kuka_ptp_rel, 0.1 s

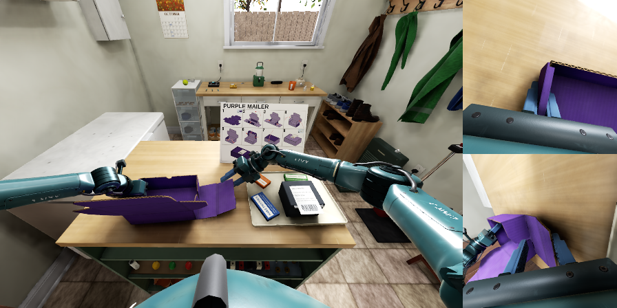R joints 66 32 -84 73 -61 50 20, 529 -33 60, 0 76 -65, 1 -65 -76, 45. L joints 90 57 -121 98 -121 43 59, 529 317 26, 44 0 -90, 0 -100 0, 9. Torso joints 480. Base. Camera 114 -9 540, 78 -7 -62, -9 -100 0

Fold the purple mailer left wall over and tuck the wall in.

R: PTP_REL {A1 0.40, A2 -0.53, A3 0.55, A4 0.39, A5 0.83, A6 -0.02, A7 0.46}
R: GRIP(44.9)
L: PTP_REL {A1 0.01, A2 -0.01, A3 0.00, A4 0.04, A5 -0.05, A6 0.04, A7 0.06}
L: GRIP(0.4)
